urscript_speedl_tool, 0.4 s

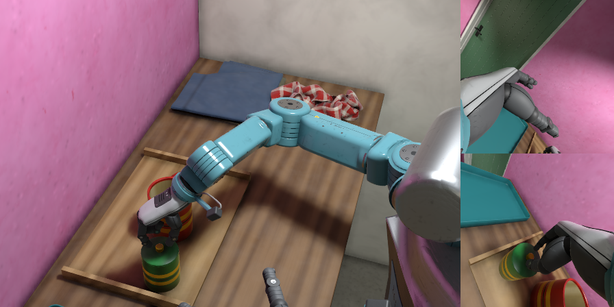R -134 975 839, -2 100 -1, -99 -2 -13, 14, tips 15 26 124, 15 67 126, 7 43 74. L 7 625 454, -47 5 88, 88 -3 47, 96, tips 15 12 123, 21 -106 124, 4 -106 125. Base. Camera 1906, 1 66 75, 100 -1 0

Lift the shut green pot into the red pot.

speedl(in_tool([-0.002, 0.000, 0.030, 0.00, 0.00, 0.00]), a=5) # right
rq_move(220) # right
set_thumb([0.000, 0.002, 0.000]) # right
set_index([0.000, 0.000, 0.000]) # right
set_middle([0.000, 0.000, 0.000]) # right
speedl(in_tool([0.000, 0.000, 0.000, 0.00, 0.00, 0.00]), a=5) # left
rq_move(0) # left
set_thumb([0.000, 0.000, 0.000]) # left
set_index([0.000, 0.000, 0.000]) # left
set_middle([0.000, 0.000, 0.000]) # left
set_base([0.000, 0.000, 0.000])
